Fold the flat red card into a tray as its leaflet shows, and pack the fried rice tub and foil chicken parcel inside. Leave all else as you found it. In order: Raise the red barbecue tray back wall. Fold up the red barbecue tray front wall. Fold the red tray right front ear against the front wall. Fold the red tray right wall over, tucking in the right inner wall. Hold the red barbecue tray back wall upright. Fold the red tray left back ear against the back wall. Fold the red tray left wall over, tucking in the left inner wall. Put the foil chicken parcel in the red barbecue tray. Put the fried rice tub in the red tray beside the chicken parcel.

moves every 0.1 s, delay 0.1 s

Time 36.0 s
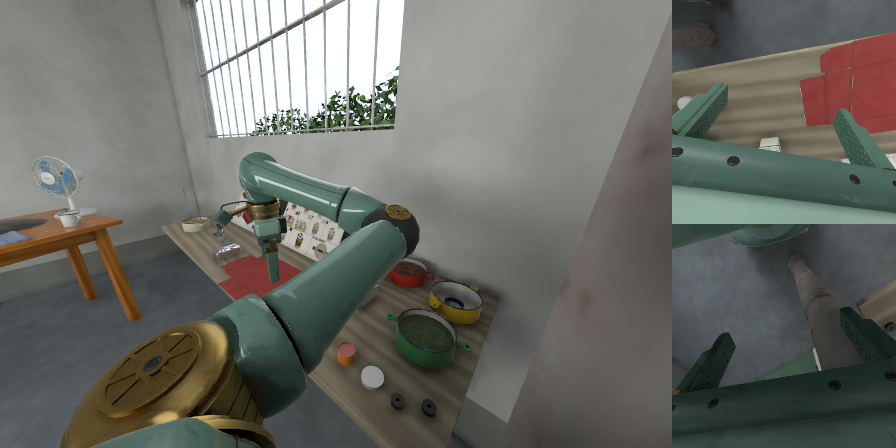C520 R529565244500600500458500591110e585524201 L460572366501600500458500591110e521536334 E565520

hold
B499501500
B496504500
R499500500 L499500500 B491508500
B486513500
R498499500 B482517500
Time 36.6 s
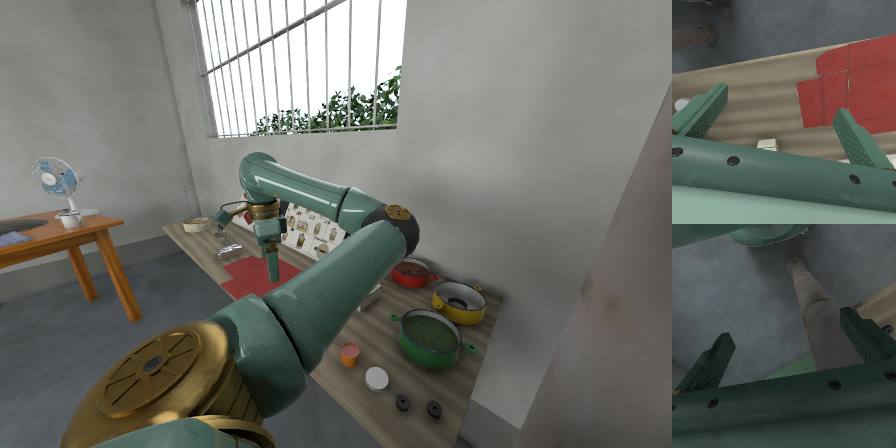C520 R529566244500600500458500591110e586525201 L460572366500600500458500591110e522536334 E565520

B479520500
B475523500
B472527499
B468530499
B466532500
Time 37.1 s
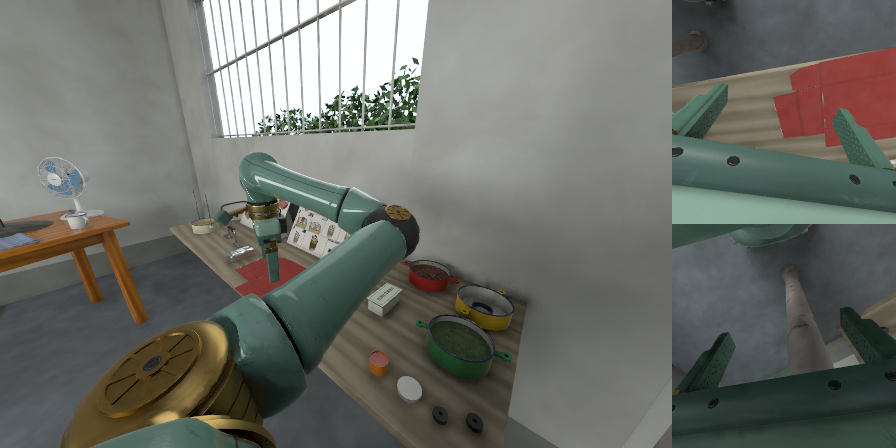C520 R529565244500600500458500591110e587525201 L460572367500600500458500591110e523536334 E565520

B464534500
B463535500
B462536500
B462536500
B462535499
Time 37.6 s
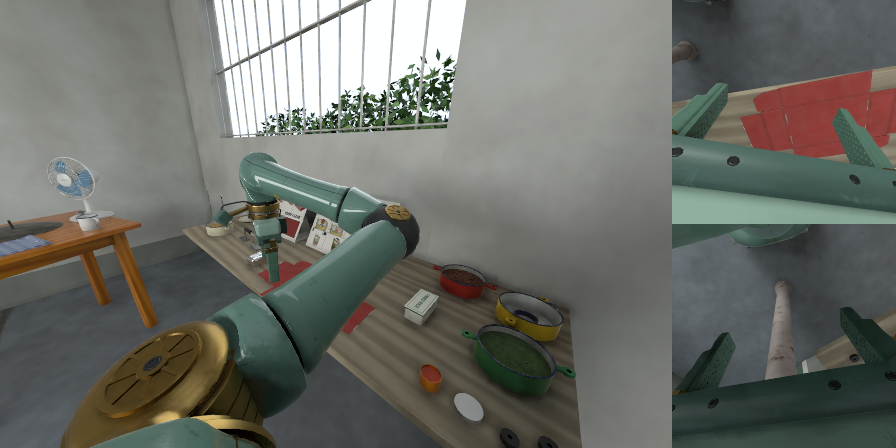C520 R529565244500600500458500591110e588525200 L460572366501600500458500591110e524536334 E565520

B463535499
B465533500
B466532500
B469529500
B471527500
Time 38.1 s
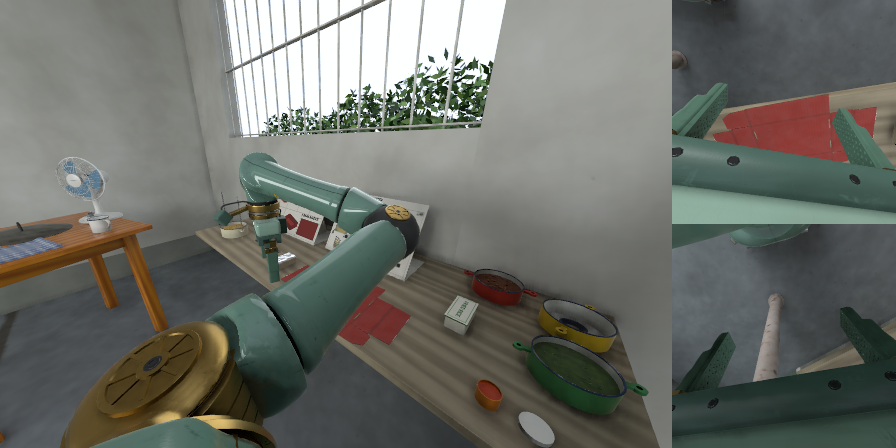C520 R529565244500600500458500591110e587525200 L460572366501600500458500591110e524536334 E565520

B475524500
B479520500
B482516500
B487512500
B491508500
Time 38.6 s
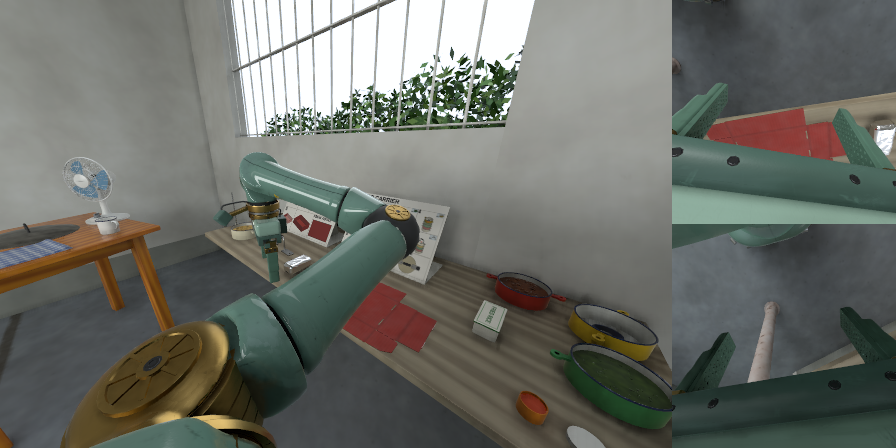C520 R529565244501600500458500591110e586524201 L460572366501600500458500591110e522536334 E565520

B496504500
B500502500
B502504502
B505507504
B507510506
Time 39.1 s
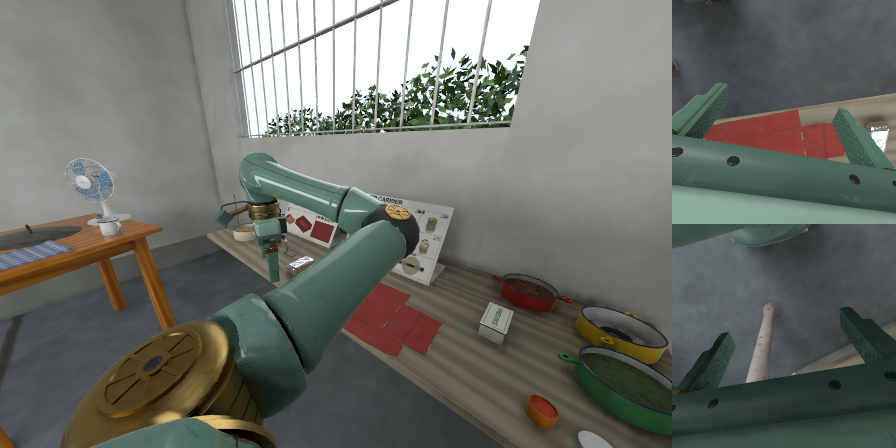C520 R529565244500600500458500591110e585525201 L460572367500600500458500591110e521536334 E565520

B509513508
B511516510
B513519512
B514522513
B516524515
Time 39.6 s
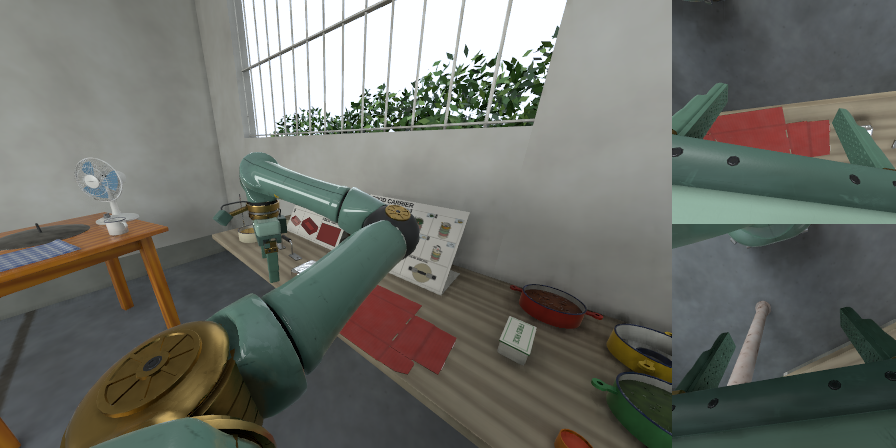C520 R529565244500600500458500591110e585525199 L460572367501600500458500591110e522536333 E565520

B518527517
B519530518
B520531519
B522533520
B523535521
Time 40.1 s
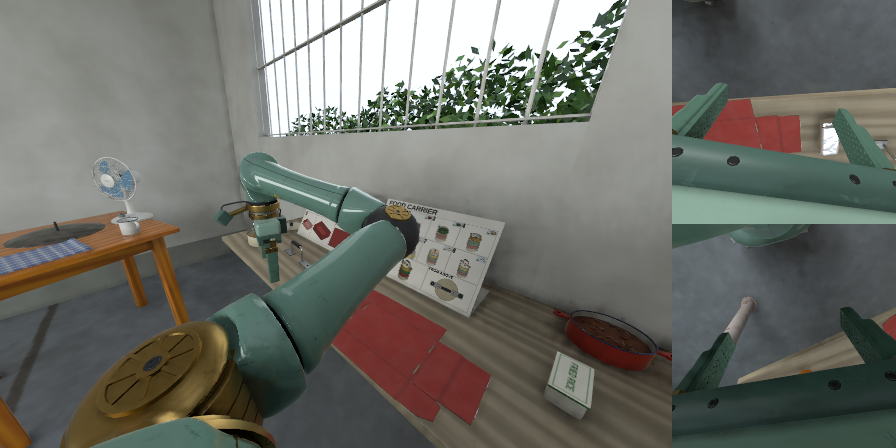C520 R529565244500600500458500591110e585525198 L460572367501600500458500591110e522536332 E565520

B523536522
B524537522
L499499499 B525538523
B525539524
B525539523
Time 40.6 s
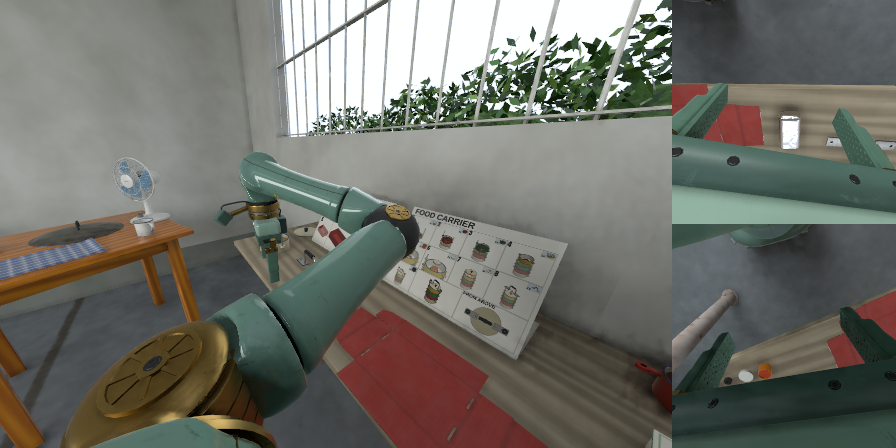C520 R529565244500600500458500591110e584524198 L460572366501600500458500591110e522536332 E565520

B525539523
B524538523
B524537523
B524536522
B523535521
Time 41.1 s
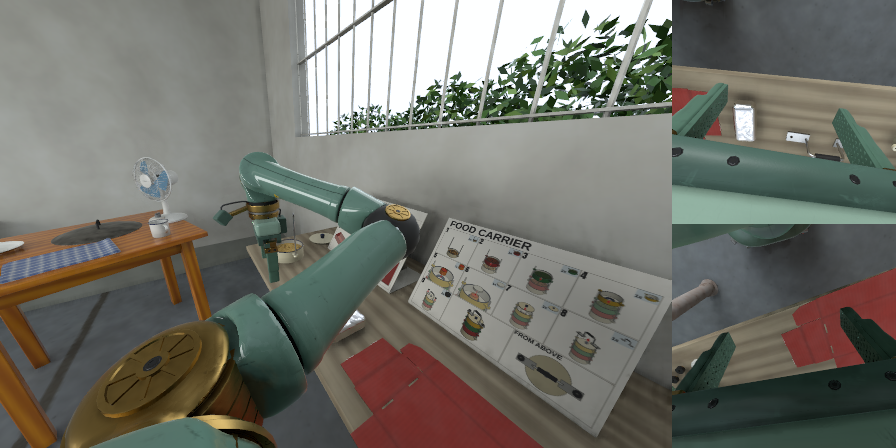C520 R529565244500600500458500591110e585525198 L460572366501600500458500591110e522536332 E565520

B522534521
B521532520
B519530518
B518528517
B517526515
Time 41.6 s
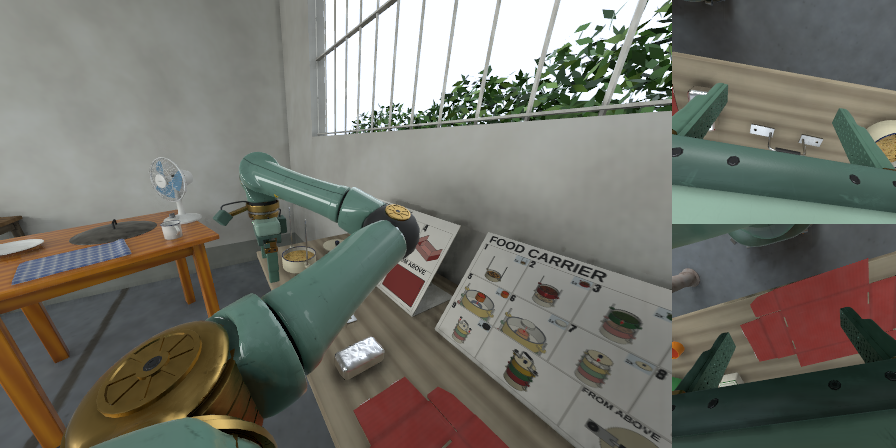C520 R529565244500600500458500591110e585524199 L460572366501600500458500591110e522536332 E565520

B515522514
B513520512
B511517510
B509514508
B507511507
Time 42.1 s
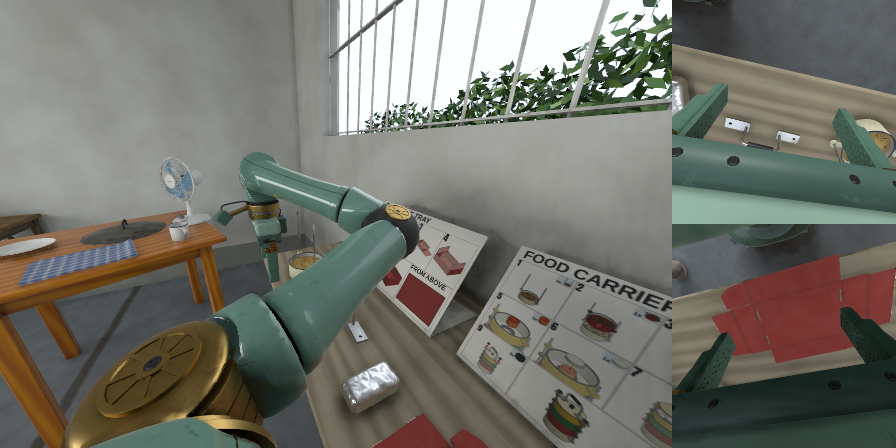C520 R529565244500600500458500591110e585524200 L460572366501600500458500591110e522536333 E565520

B505507505
B503504503
hold
hold
hold
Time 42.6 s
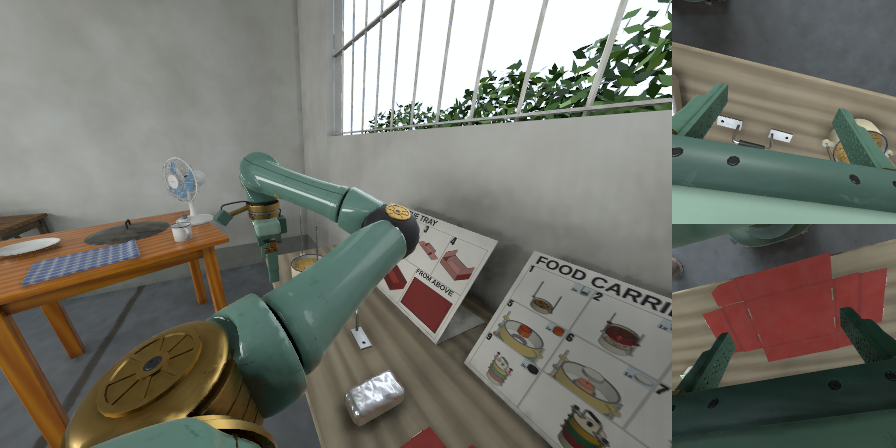C520 R529565244500600500458500591110e585524201 L460572366501600500458500591110e521536334 E565520

E495503
E475512
E443528
E410544
E386556
E378559
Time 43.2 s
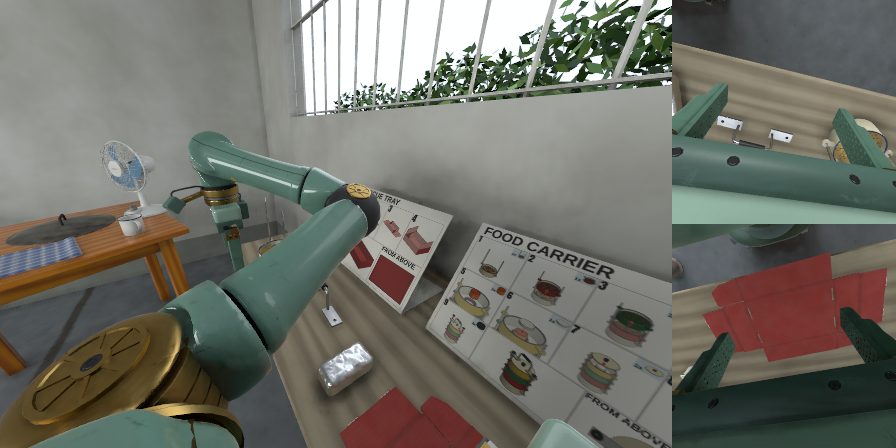C525 R525563249500600500441500581110e588522218 L434570356501600500441500581110e500534337 E554525

E388555
E415542
E450524
hold
hold
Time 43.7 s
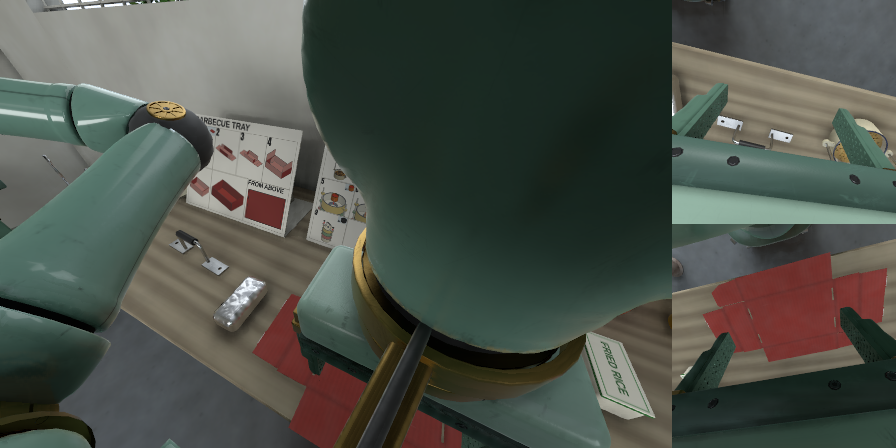C540 R509557261500600500408500539110e579516267 L376563306500600500408500539110e443528323 E523540

hold
hold
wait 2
R500498499 L500498499
R500493499e502483492 L500493499e500493497
R499485498501500500500e503466484 L499486498501500500500e500484494
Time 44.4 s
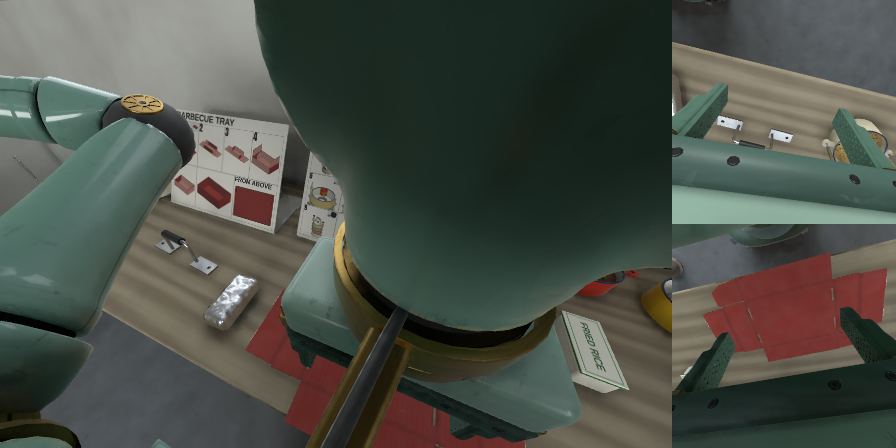C541 R508556261500600500407500536110e578515269 L373563302500600500407500537110e440527321 E522541

R499478497e503459480 L499478497e501478492
R500473498e502461480 L500474498e501475491
R500475500e501466483 L500475500e502476492
R500481500e500474487 L500480500e501481493
R500485500e500479490 L500485500e501486494
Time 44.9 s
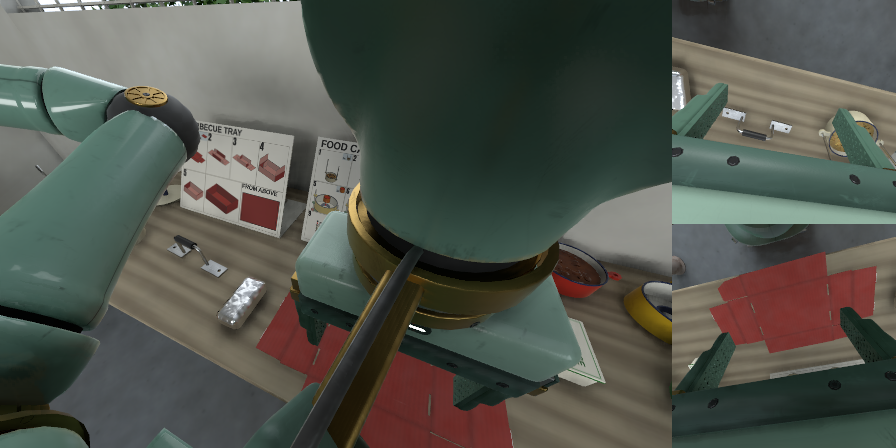C541 R509554265501600501407500536110e581505264 L375561306500600501407500537110e442525322 E522541

R500482500e500477490 L500483500e501484493
R500479500e500473488 L500480500e501481493
R501482500e500474489 L501481500e502483493
R501489501e501481492 L501488501e502489495
Re499490496 L500496501499500500500
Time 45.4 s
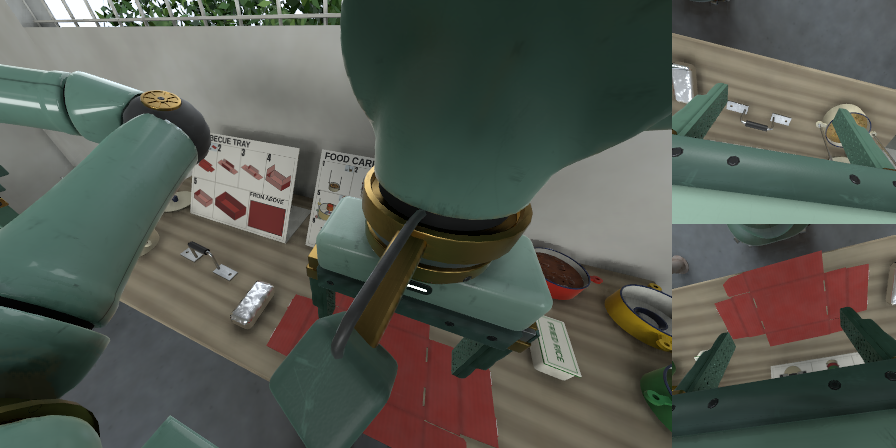C541 R511556270501600501407500536110e583503263 L377562312500600501407500537110e445527324 E522541

hold
L500500500
R500499499500500500500
hold
R502501499499502501460
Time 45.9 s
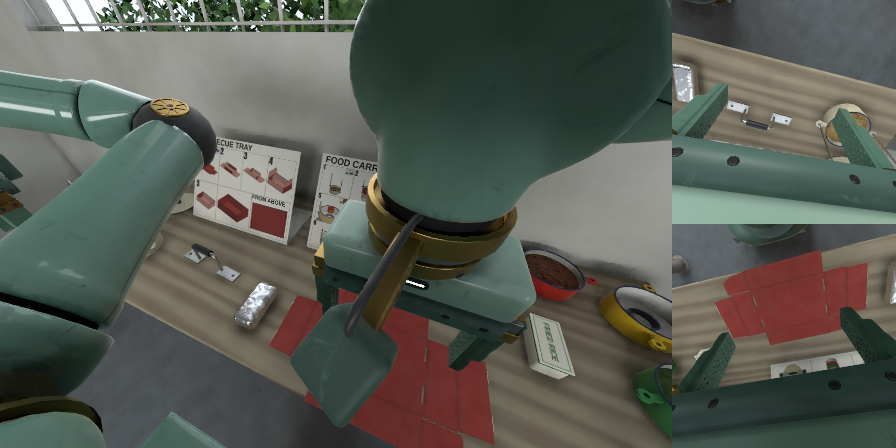C541 R512557272500600501407500536110e584503263 L378564313500600500407500537110e446529324 E522541

R507505500499505503460
R513509501498509505460
R518513502498513507460
R521516502497516508460
R522516501497517508462
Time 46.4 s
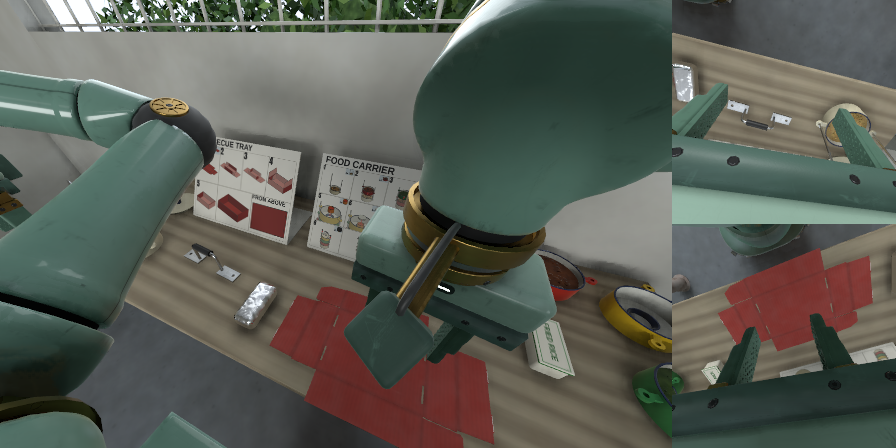C541 R517561272493600498413495548038e592509262 L378564313501600500407500537110e446529324 E522541

R522516501497516508500
R521516502497516508500
R521516502497516508500
R522516502497516508500
R522517501497516508500
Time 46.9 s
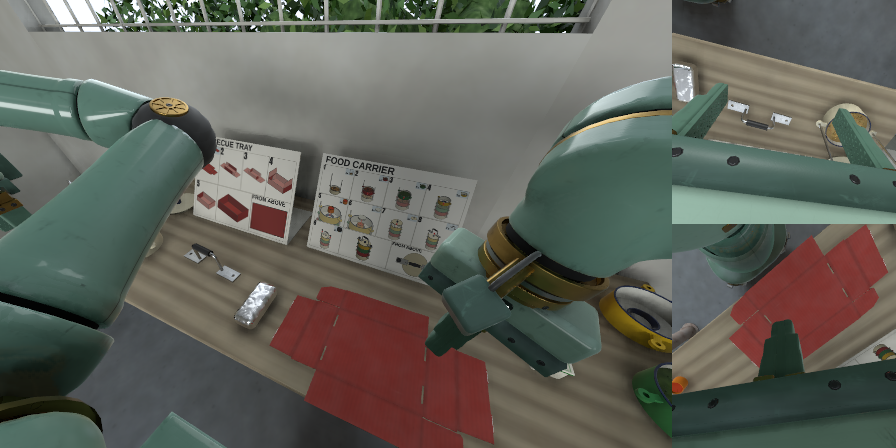C541 R529571273477597497433486573000e610524253 L378564313501600500407500537110e446529324 E522541

R522517501497516508500
R521516501498516508500
R521516502498516508500
R522516502497516508500
R522516502497516508500
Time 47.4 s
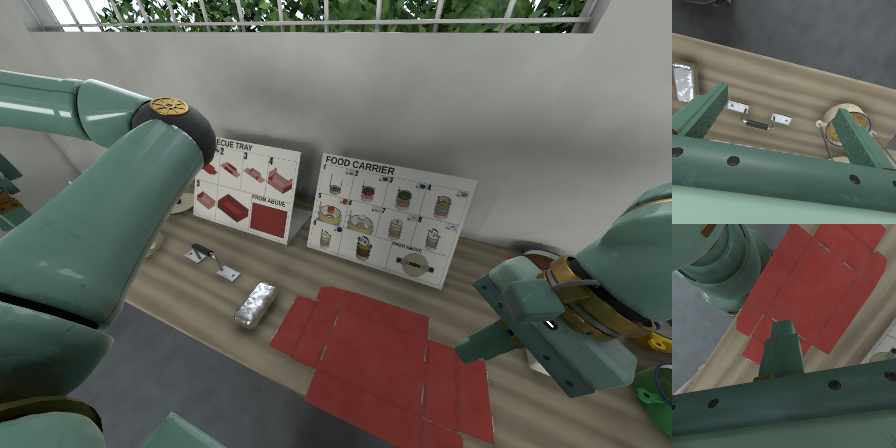C541 R540580275461592502461482590000e624537237 L378564313501600500407500537110e446529324 E522541

R522517501497516508500
R521517501497516508500
R521516501497516508500
R522516502497517508500
R522517502497517508500
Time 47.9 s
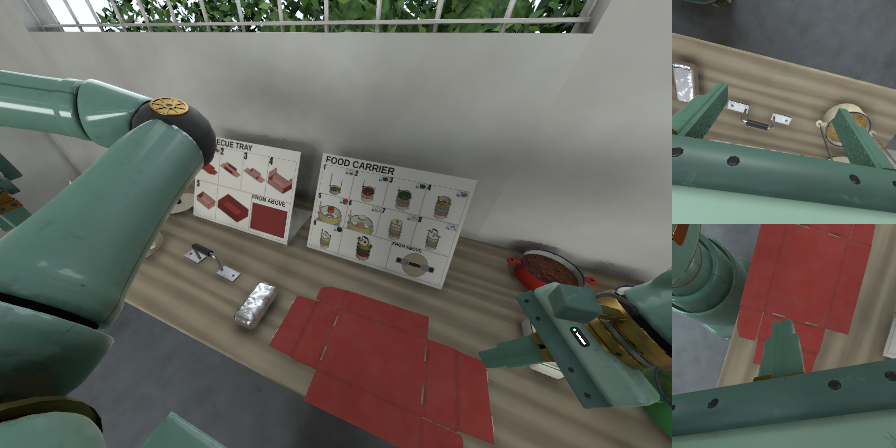C541 R552589276449585510493484598000e631546218 L378564313501600500407500537110e446529324 E522541

R522517502498516508500
R522516502498516508500
R521516501497516508500
R521517501497516508500
R522517501497516508500
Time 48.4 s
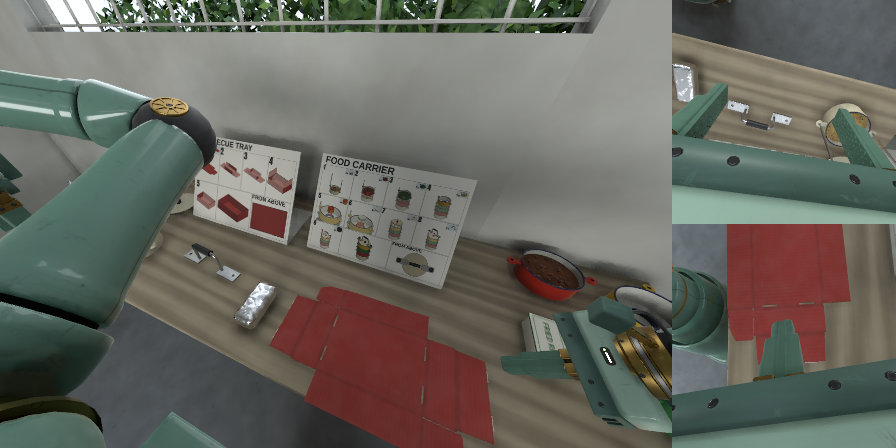C541 R564598277441577523525491596000e632550202 L378564313500600500407500537110e446529324 E522541

R521515501497516507500
R517513501498513506500
R512509501499509505500
R505504500
R501501500500501500500
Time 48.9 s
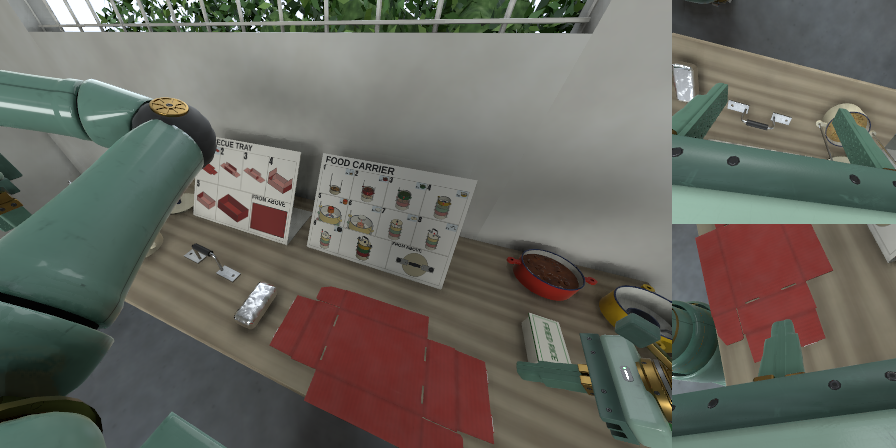C541 R573606278438571535549500587000e631551192 L378564313500600500407500537110e446529324 E522541

hold
hold
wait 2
R499499499
hold
R500499500
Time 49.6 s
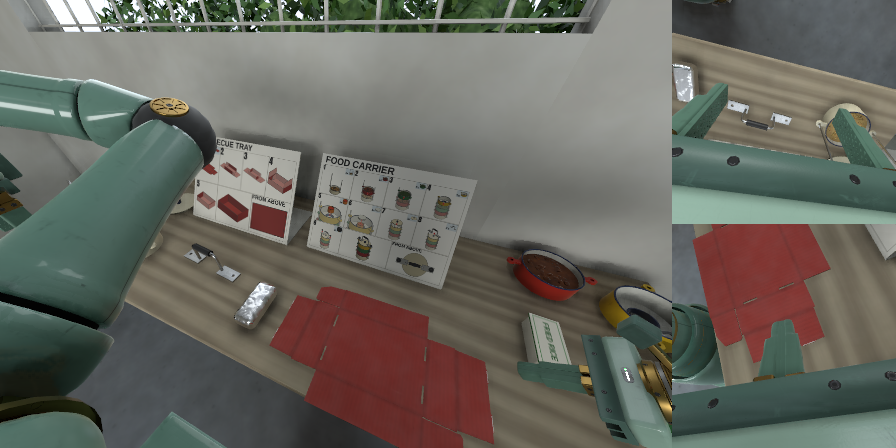C541 R573606278439571536550500586000e631551192 L378564313500600500407500537110e446529324 E522541

R500499500
hold
E500501
E486507
E460520
E432533
E420539
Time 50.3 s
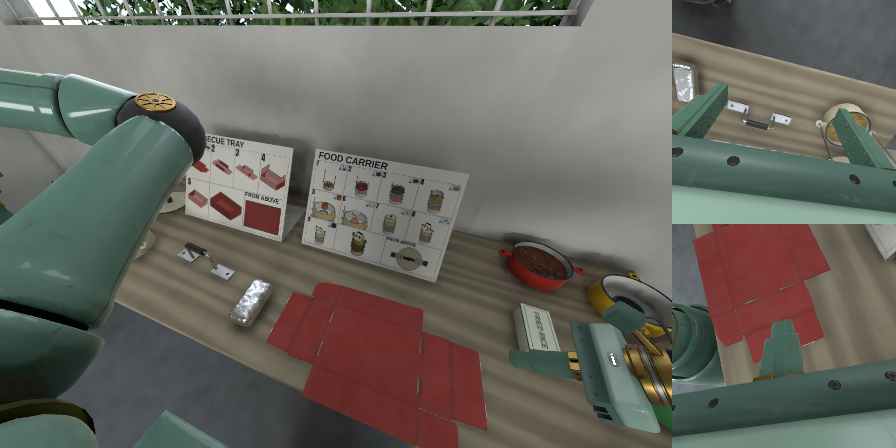C543 R571605282437571532545500589000e633550200 L373563306500600500405500531110e440528321 E519543

E431534
E457521
hold
hold
hold
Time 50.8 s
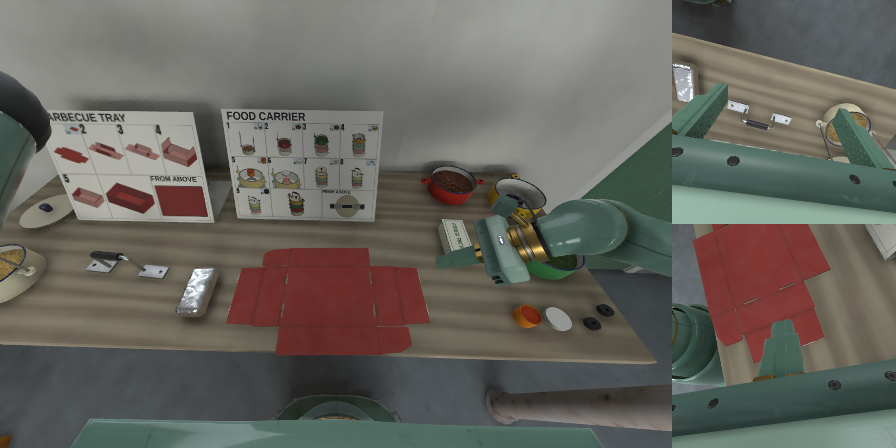C551 R550602303430571511515500599000e635546245 L355560265500600500400500500110e414525300 E500551

hold
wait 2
B498501501
B488504504
B476508508
B472509510
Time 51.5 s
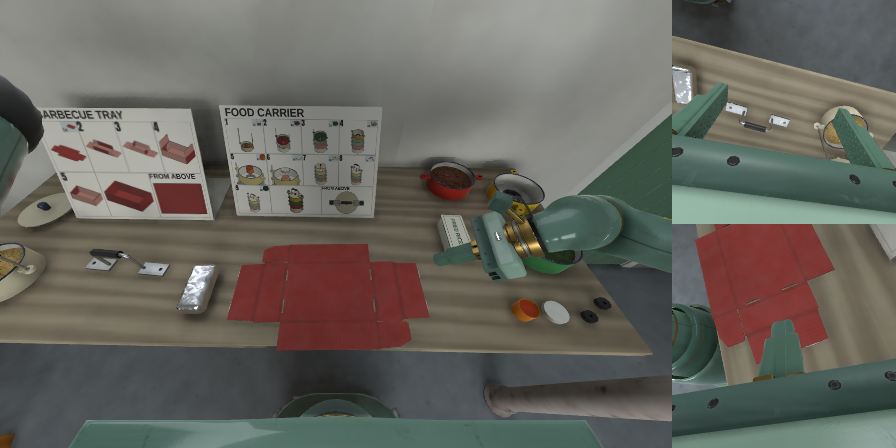C552 R549602303430570510515501599000e635546245 L354560264500600500400500500110e414524300 E500552

B479507508
hold
hold
hold
hold
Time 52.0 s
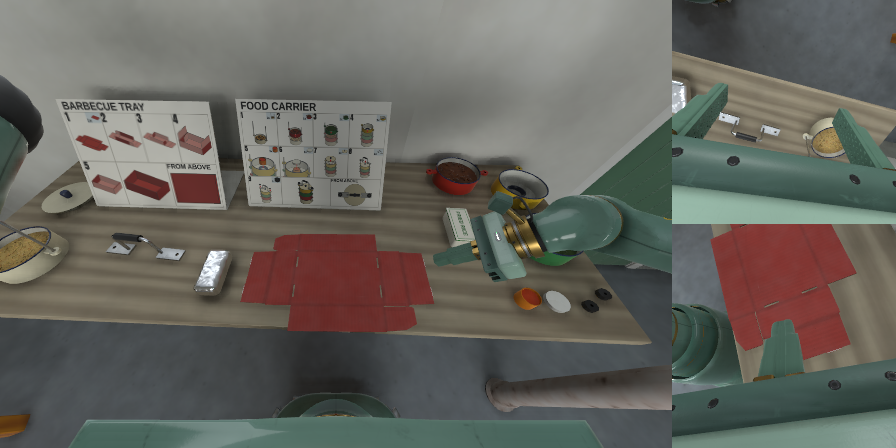C552 R549602304430571510515500599000e635546245 L354560264500600500400500500110e413524299 E500552

hold
hold
hold
hold
hold
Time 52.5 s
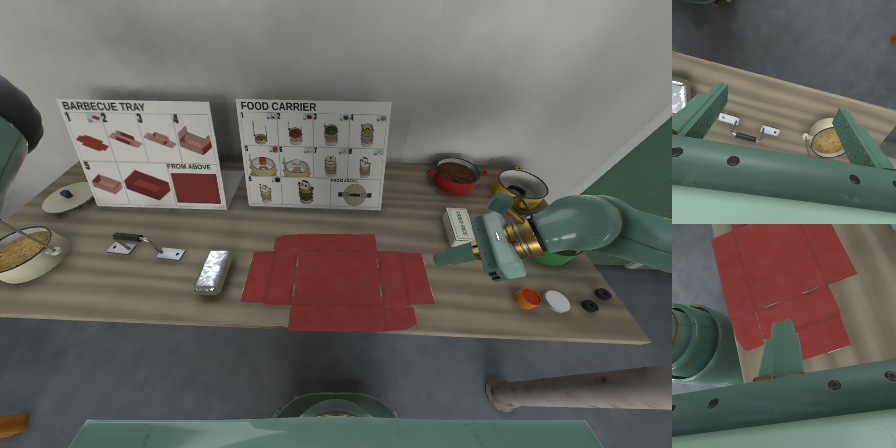C552 R549602304430571510515500599000e635546245 L354560264500600500400500500110e414525299 E500552

hold
L500500498499500500500
L499499493497500500500
L498499487494499501500e495511500
L498498483491499501500e493517500
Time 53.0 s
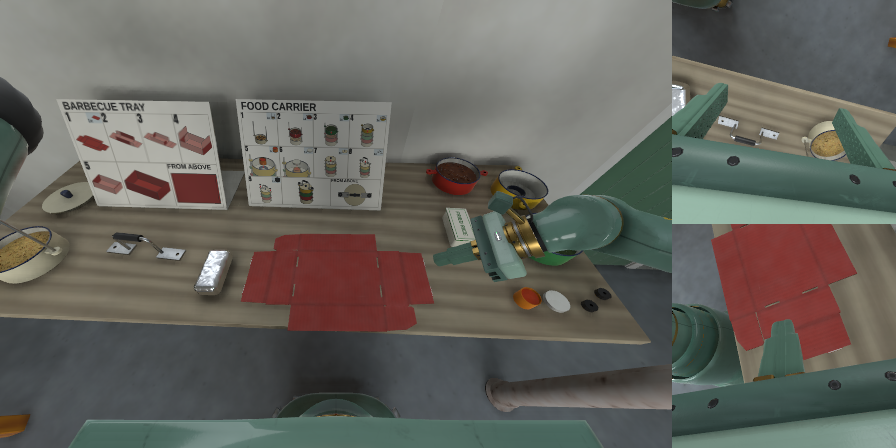C552 R549602304430571510515500599000e635546246 L354560262500600497400500499110e413525299 E500552

L498497479488499501500e493520500
L498495474485499501500e491525499
L498491470483499501500e488529497
L499487468480498502500e487532495
L501483467478498502500e486535492
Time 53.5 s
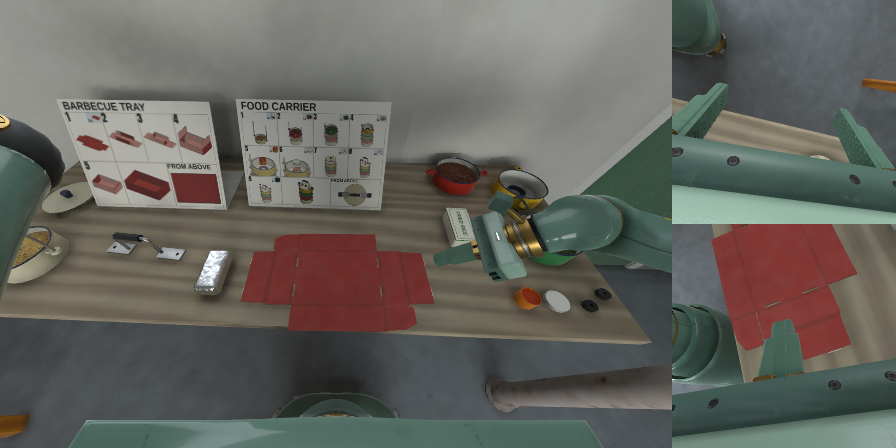C552 R549602304430571510515500599000e635546245 L353557249498596471400497497110e408537299 E500552

L503478468475497501500e485538489
L505473470473496501500e483540485
L508467473471496502500e482542481
L512462479469495502500e482542476
L515460487468494502500e481541471
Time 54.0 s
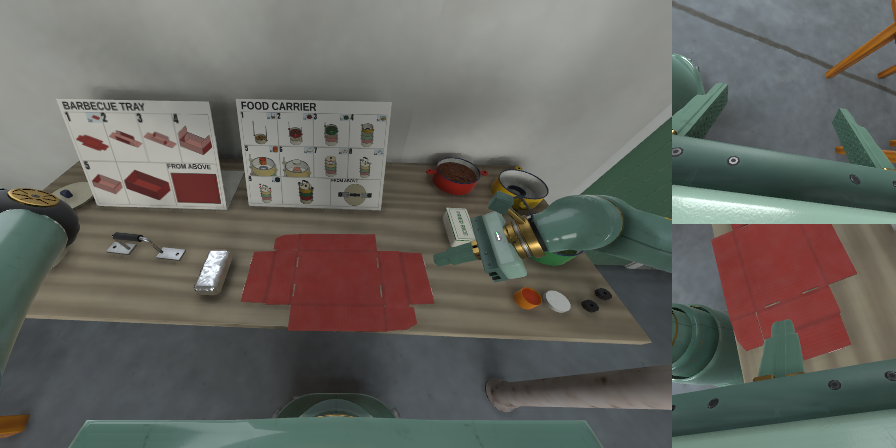C552 R549602304430571510515500599000e635546245 L356542233498570428401491494110e400557292 E500552

L518459495467494503500e481538467
L521459505466493503500e481536463
L525461515465492504500e480532459
L528467524465491505500e480527456
L530475532465491507500e481522454
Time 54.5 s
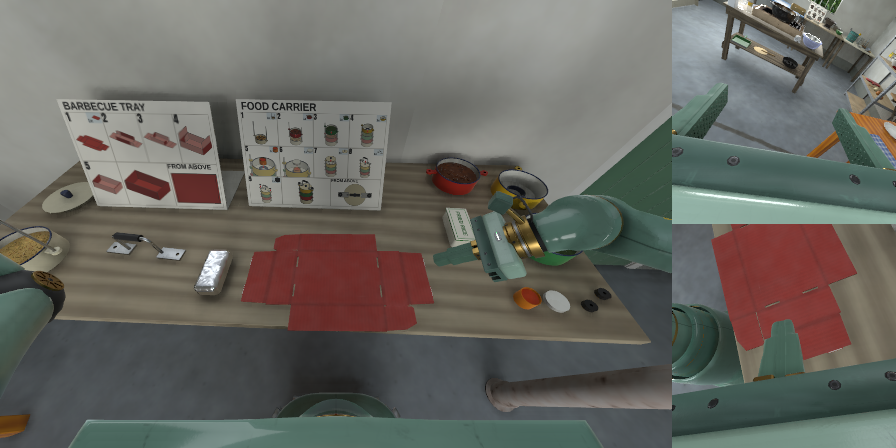C552 R549602304430571510515500599000e635546246 L367521235506514401403479491110e389577274 E500552

L533484539464491508500e481517452
L540494546464490510500e481510451
L556504555463485514500e479501453
L582518561466478521500e479490462
L602535559478472527500e480481479
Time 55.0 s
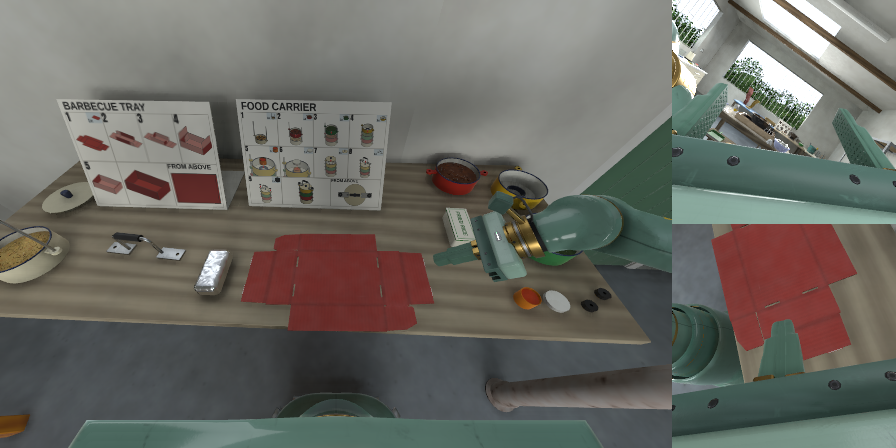C552 R549602304430571510515500599000e635546246 L392517261531453417411454493110e379584248 E500552

L608551549494469532500e483476495
L601564541508469535500e485474503
L581572536519471534500e487472506
L561578534526474533500e487472505
L539577532529478530500e488473502
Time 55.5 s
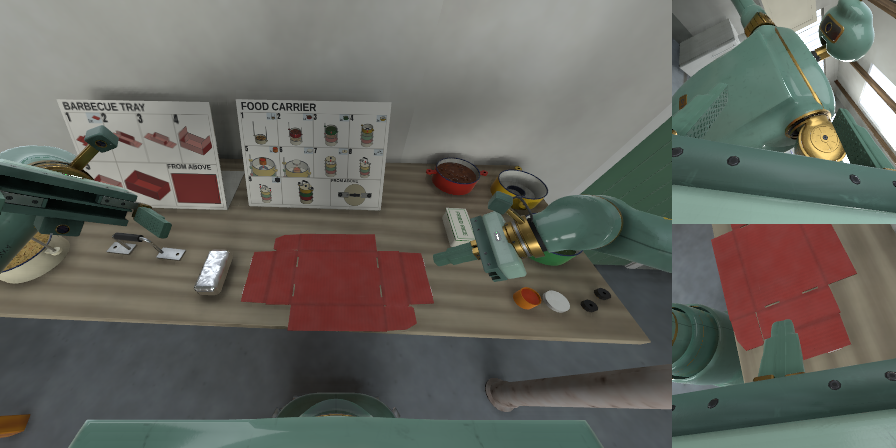C552 R549602304430571510515500599000e635546246 L443549284586490450463421452110e371573246 E500552

L522572531531482527500e489475499
L508565529531487525500e490475498
L498556527530491523500e492478498
L492547526529493520500e493481497
L489538523527496517500e494483496
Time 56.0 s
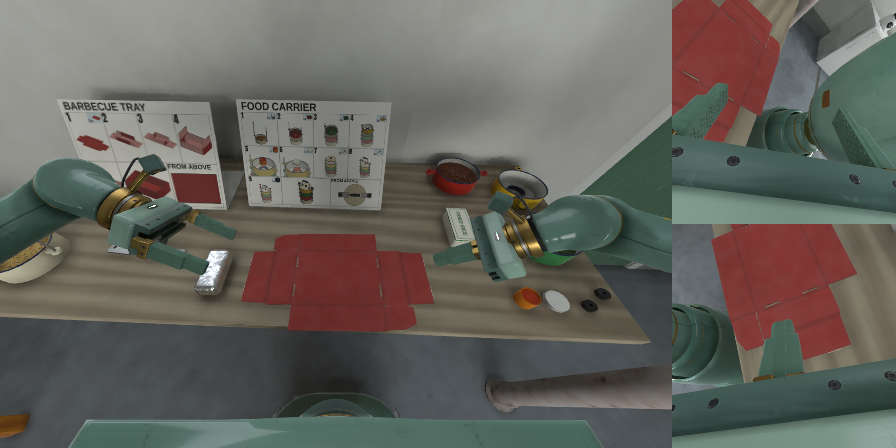C552 R549602304430571510515500599000e635546246 L451585300586549484509454412110e366561247 E500552

L487529520524498515500e495485496
L487521516520499513500e496488496
L489516513516500510500e496490496
L491511510513500507500
L494506506509500505500
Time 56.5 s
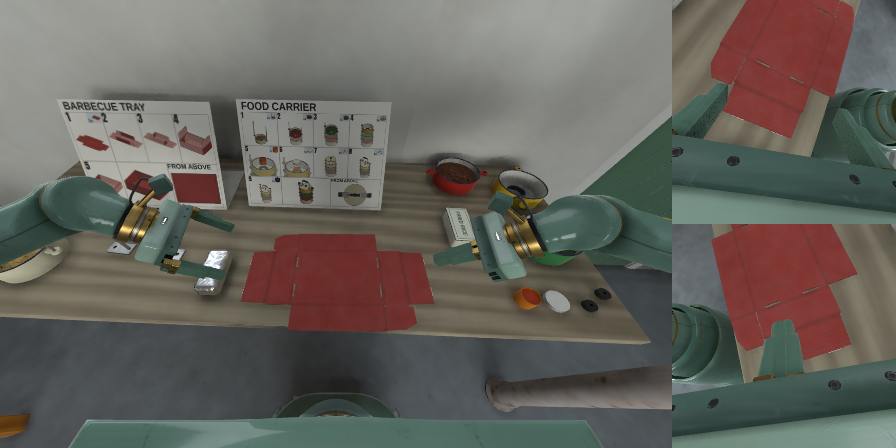C552 R549602304430571510515500599000e635546246 L445599309572569508518493402110e364555245 E500552

L496504503505500504500
hold
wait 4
L500499499
hold
hold
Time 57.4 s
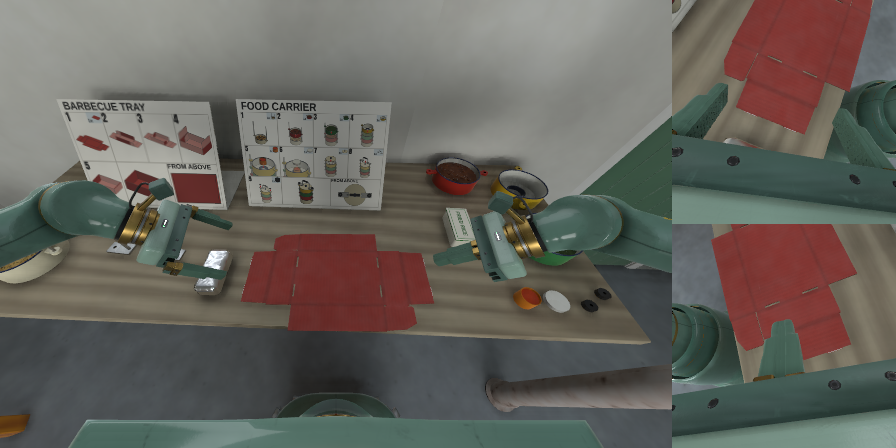C552 R549602304430571510515500599000e635546246 L443600310569571512518500402110e364553244 E500552

R491503499500499501500 L510503507500501504460
R481506499500498501500 L520507515499503509460
R473510500500497501500 L529511523499503513460
R468511500500497502500 L535513528499503516460
R466511499500497502500 L538513529499504518460
